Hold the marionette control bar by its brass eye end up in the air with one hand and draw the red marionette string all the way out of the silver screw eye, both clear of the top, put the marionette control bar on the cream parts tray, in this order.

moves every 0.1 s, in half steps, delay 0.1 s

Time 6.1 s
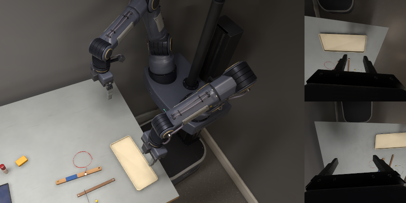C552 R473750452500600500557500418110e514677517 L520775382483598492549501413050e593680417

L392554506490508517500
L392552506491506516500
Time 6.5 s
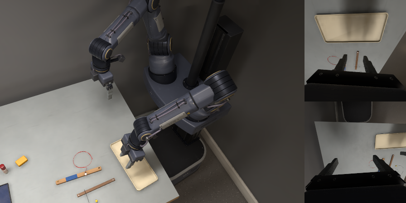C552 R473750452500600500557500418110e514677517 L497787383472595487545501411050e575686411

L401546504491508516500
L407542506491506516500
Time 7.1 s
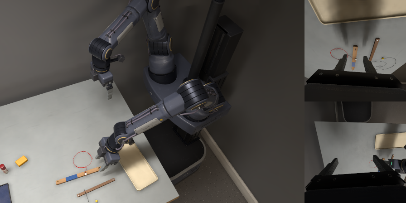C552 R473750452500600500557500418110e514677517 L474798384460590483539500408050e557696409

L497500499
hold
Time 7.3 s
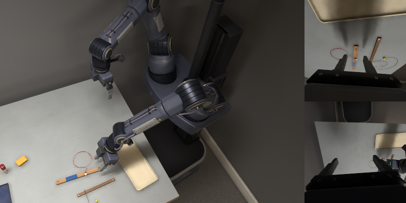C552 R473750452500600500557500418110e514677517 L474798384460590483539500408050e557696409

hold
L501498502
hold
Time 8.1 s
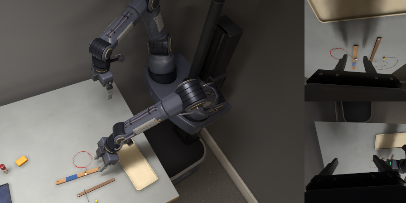C552 R473750452500600500557500418110e514677517 L474798384460590482540500408050e557696409

hold
L501508502
L500518500
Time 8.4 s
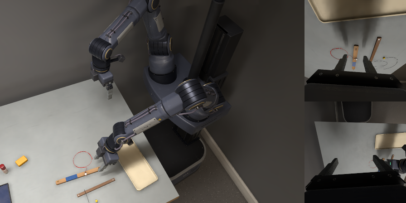C552 R473750452500600500557500418110e514677517 L474798384460590482540500408050e556696409

L499530498
L495536496501500502482
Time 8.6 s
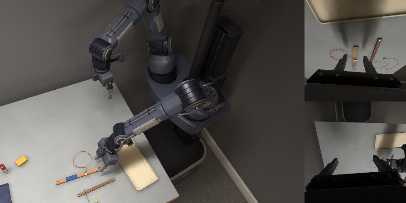C552 R473750452500600500557500418110e514677517 L474801384460590482539500408050e555697409

L493538497
L492534498
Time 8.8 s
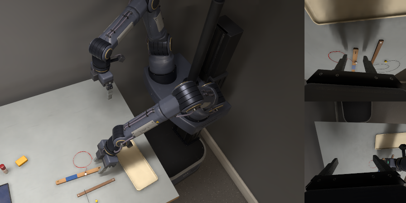C552 R473750452500600500557500418110e514677517 L473805384459590483540500408050e552700408

L493522500
L494512499
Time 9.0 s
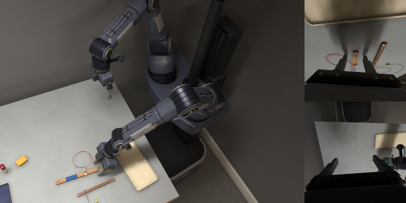C552 R473750452500600500557500418110e514677517 L472809383459590483539501408035e551702407

hold
hold
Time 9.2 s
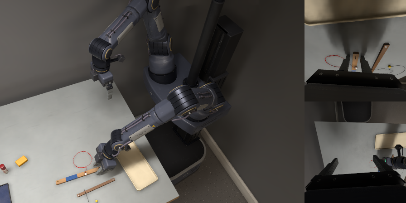C552 R473750452500600500557500418110e514677517 L471810383459590483540501408032e550702407

R501500502 L501500502498500501468
hold
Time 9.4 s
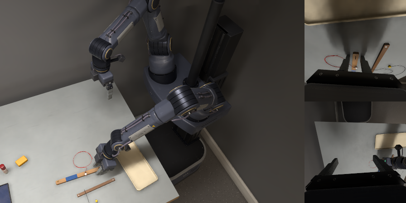C552 R473750452500600500557500418110e514677517 L472810383459590483540500408026e550702407

L501500504500502500500
hold
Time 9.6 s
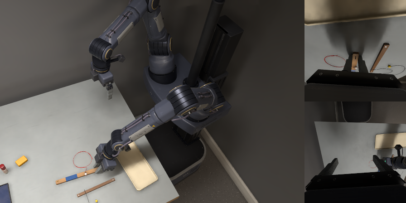C552 R473750452500600500557500418110e514677517 L471810383459589483539500408017e550702407

hold
hold
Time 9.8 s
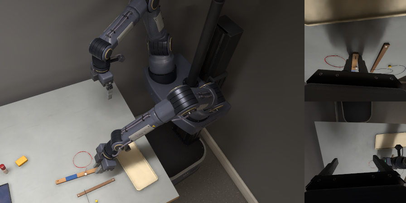C552 R473750452500600500557500418110e514677517 L471810383459590483539500408017e550702407

L501500502
hold
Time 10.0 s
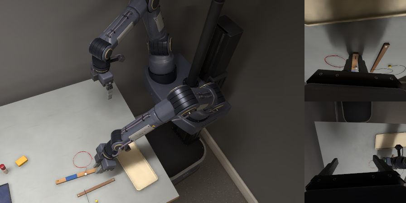C552 R473750452500600500557500418110e514677517 L471810383459590483539500408017e550702407

hold
R500498500500502500500 L501492502
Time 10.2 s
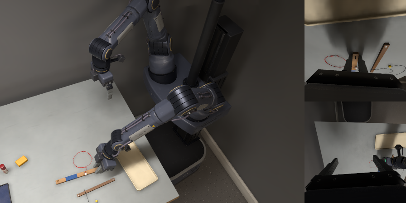C552 R473750452500600500557500418110e514677517 L471810383459590483539500408017e550702407

R499498498499504498460 L501482502497500499500
R493500493498512494460 L502464499494502499500
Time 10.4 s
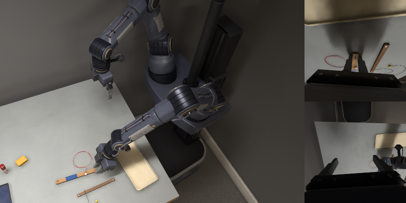C552 R473750451500600500556500417110e513677517 L472809383459590483539500408017e551701408

R486502483496522491460 L502450499489506498500
R479502473497532488500 L504442495483516500500
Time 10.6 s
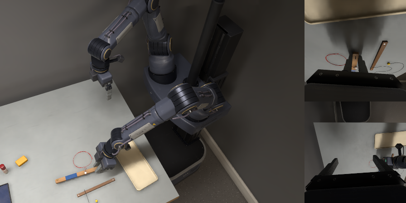C552 R471750450503600499552498415110e512678515 L472805383459589481538497407017e552699410

R475502466496538483500 L507436495478524500500
R470502460495544482460 L509434496477534501500
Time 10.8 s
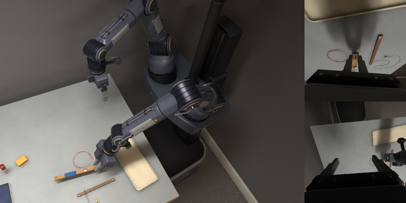C552 R469751447508600497540494409090e509681510 L472799382458588477531491405017e555695412

R469502458494546480467 L511436498479540502500
R466502458494548480500 L513436501482546502500
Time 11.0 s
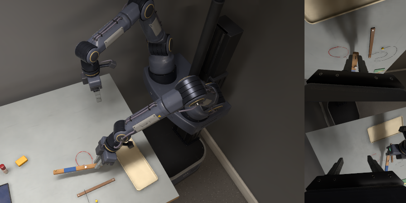C552 R466751442514599494524490403061e505684506 L473792382455586476519483403017e561692411

R466502458494548480500 L514438503486546500500
R468502457494548480500 L513442508491546497500
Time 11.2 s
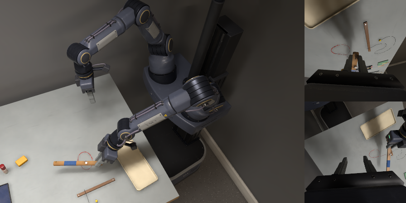C552 R462751438520597489506487401050e501688502 L474786382450584479502477403017e568691408

R468502457494548480500 L512442511494546495500
R465502456494546480500 L511446512497548495500
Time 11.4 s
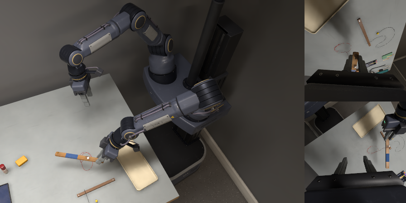C552 R458752433525595483488486402050e497692499 L475780383449584485486474404017e574691404

R465500456494546480500 L508448512498548494500
R465500456492546481500 L507454510504546492500
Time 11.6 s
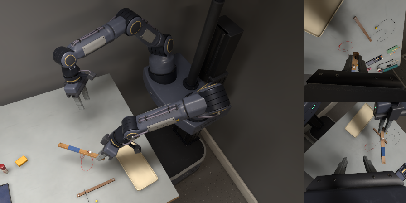C552 R454752428528593477470485406050e493697496 L476774384448585493469473409017e578693401

R466500460492546481500 L505458511509546489500
R469498465493542483500 L501464509512540489500
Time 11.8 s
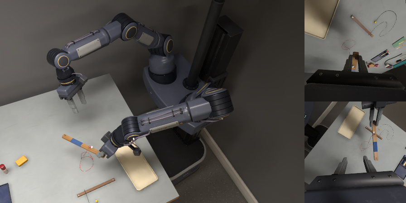C552 R451752423530590469454486413050e490701494 L477769384451587503453477415017e579695397

R474498469495534486500 L500472507515534490500
R484498480496522491500 L502482506512524492500
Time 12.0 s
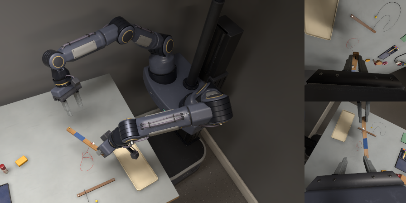C552 R447752419531588463440488421050e488704493 L477766385456589514441483421017e577699395

R489500488498514494500 L502488503508514494500
R497500495498508497500 L501494504505506497500
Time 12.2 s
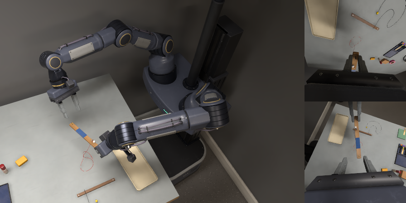C552 R445752417531586460434489425050e486706492 L477764385460589521434488426017e576701393

R502502499
hold
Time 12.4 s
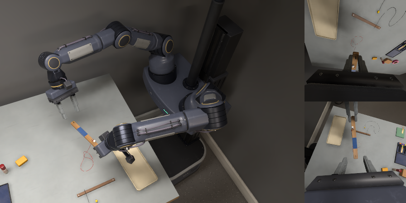C552 R445752416531586459432489427050e486706493 L477764385461589523433490427017e575701393

R502498503
hold
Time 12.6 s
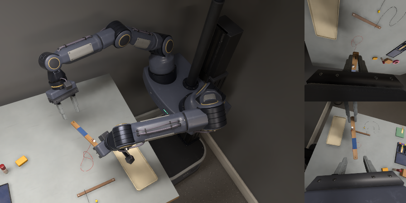C552 R445752416531586459432489427050e486706493 L477764386461589523433490427017e575701393

hold
hold
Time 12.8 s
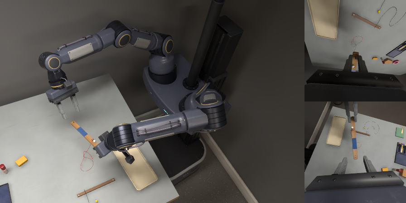C552 R445752417530586459433489427050e486706493 L477764386461589523433489427017e575701393

hold
R502498503
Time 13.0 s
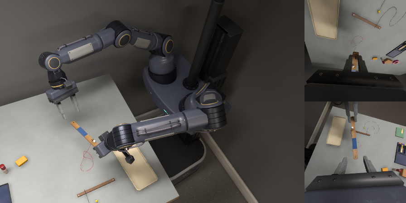C552 R445752417530586459433489427050e486706493 L477764386461589523433489427017e575701393

R503498505
hold
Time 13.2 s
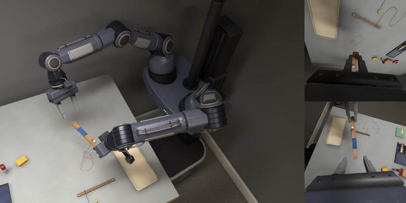C552 R445752417530586459433489427050e487706493 L477764385461589523433489427017e575701393

hold
hold
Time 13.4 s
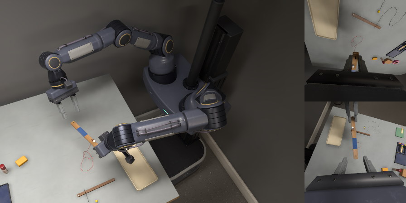C552 R445752417530586459433489427050e487705493 L477764386461589523433489427017e575701393

R504506499
R508516494
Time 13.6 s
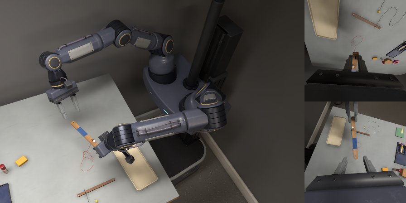C552 R445752417530586459433489427050e487705493 L477764385461589523433489427017e575701393

R514530488
R516538484500498500482
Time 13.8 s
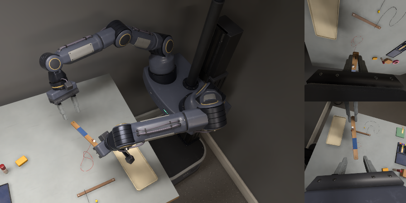C552 R446755416530586459433489427050e487706492 L477764386461589523433489427017e575701393

R514538485
R513534487
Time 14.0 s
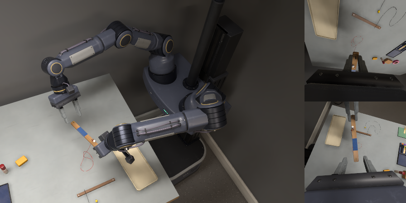C552 R448759414531586459433489426050e487707491 L477764385461589523433489427017e575701393

R509524492
R507512495
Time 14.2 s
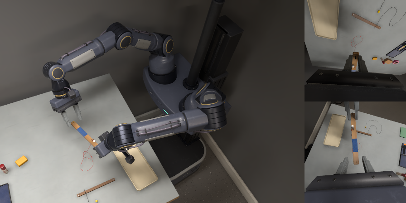C552 R449763412531586460433489426032e488707490 L477764385461589523433489427017e575701393

hold
R501500502
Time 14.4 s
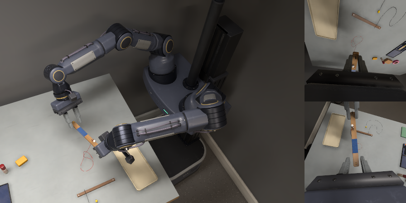C552 R449764411531586459433489426032e488707490 L477764385461589523433489427017e575701393

hold
R501498504500500500468
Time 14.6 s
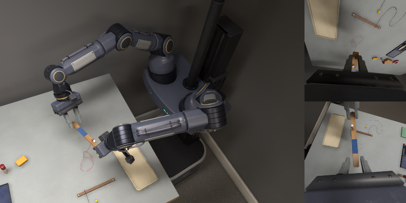C552 R449764411531586459433489426032e488707490 L477764385461589523433489427017e575701393

R502498503
hold
hold
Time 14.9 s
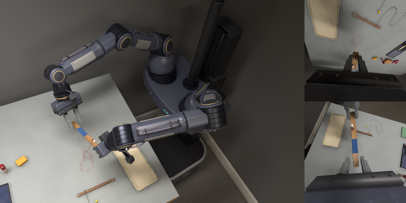C552 R449764411531586460433489426026e488707490 L477764385461589523433489427017e575701393

hold
L501496502
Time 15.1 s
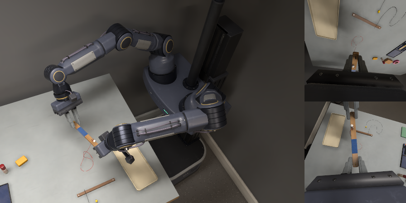C552 R449764411531586459433489426017e488707490 L477764386461589523433490427017e575701393

hold
hold
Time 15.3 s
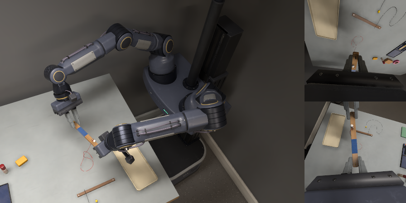C552 R449764411531586459433489426016e488707490 L477764386461589523433490427017e575701393

hold
L501498502501500502515
hold
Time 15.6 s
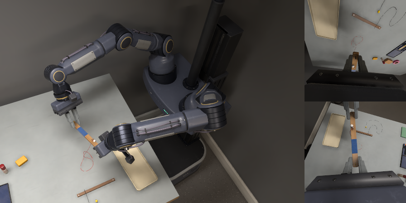C552 R449764411531586459433489426016e488707490 L477764386461589523433490427017e575701393

hold
R501500504500500500500
